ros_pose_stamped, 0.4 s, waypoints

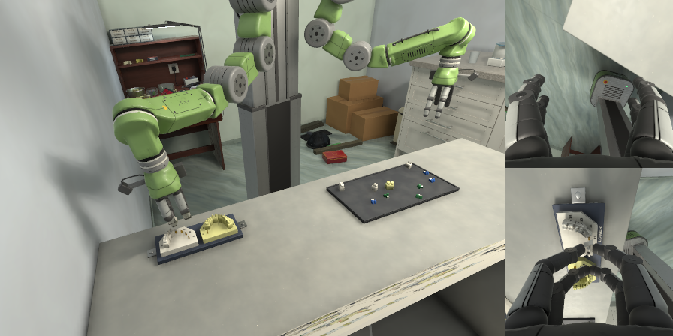R 292 -609 75, 3 13 -99, -97 24 1, 7, tips 18 -11 146, 18 12 146, -18 7 143, -18 -5 144. L 399 379 122, 0 0 -100, 23 -97 0, 126, tips 18 74 147, 18 -74 147, -18 -74 147, -18 74 147. Base. Camera 843 -742 504, -73 47 -50, 57 81 -7
right_pose: {position: {x: 0.2919, y: -0.6090, z: 0.0747}, orientation: {x: -0.613, y: 0.787, z: 0.044, w: 0.051}}
right_gripper: {position: 0.0073}
right_thumb: {thumb_x: 0.0184, thumb_y: -0.0113, thumb_z: 0.1462}
right_index: {index_x: 0.0184, index_y: 0.0119, index_z: 0.1462}
right_middle: {middle_x: -0.0184, middle_y: 0.0067, middle_z: 0.1435}
right_ring: {ring_x: -0.0184, ring_y: -0.0048, ring_z: 0.1436}
left_pose: {position: {x: 0.3993, y: 0.3793, z: 0.1223}, orientation: {x: -0.993, y: -0.115, z: 0.000, w: 0.001}}
left_gripper: {position: 0.1261}
left_thumb: {thumb_x: 0.0184, thumb_y: 0.0740, thumb_z: 0.1466}
left_index: {index_x: 0.0184, index_y: -0.0741, index_z: 0.1465}
left_middle: {middle_x: -0.0184, middle_y: -0.0741, middle_z: 0.1465}
left_ring: {ring_x: -0.0184, ring_y: 0.0741, ring_z: 0.1465}
base: {forward: 0.0000, left: 0.0000, turn_left: 0.000}

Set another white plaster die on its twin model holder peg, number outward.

right_pose: {position: {x: 0.2923, y: -0.6068, z: 0.0710}, orientation: {x: -0.613, y: 0.787, z: 0.044, w: 0.051}}
right_gripper: {position: 0.0000}
right_thumb: {thumb_x: 0.0184, thumb_y: -0.0011, thumb_z: 0.1417}
right_index: {index_x: 0.0184, index_y: -0.0041, index_z: 0.1389}
right_middle: {middle_x: -0.0184, middle_y: -0.0025, middle_z: 0.1393}
right_ring: {ring_x: -0.0184, ring_y: 0.0044, ring_z: 0.1389}
left_pose: {position: {x: 0.3994, y: 0.3795, z: 0.1222}, orientation: {x: -0.993, y: -0.115, z: 0.000, w: 0.001}}
base: {forward: 0.0001, left: 0.0000, turn_left: 0.000}
